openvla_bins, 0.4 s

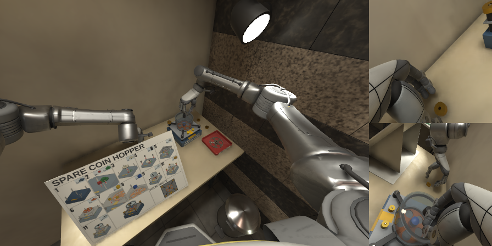R 23 -63 760, -1 72 70, -92 27 -28, 0, tips 18 46 131, 24 57 133, 6 60 133, -11 64 132. L -260 118 744, 0 72 69, 33 65 -68, 45, tips 14 -20 134, 25 -81 135, 6 -81 136, -11 -82 131. Base. Head -10 44. Camera 648, 0 -72 -70

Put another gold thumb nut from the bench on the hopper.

128 128 128 128 128 128 0 128 131 127 127 126 127 128 128 128 128 128 128 128 132 133 128 128 128 95 129 125 128 128 131 128 128 132 128 128 131 128 128 128 128 128 128
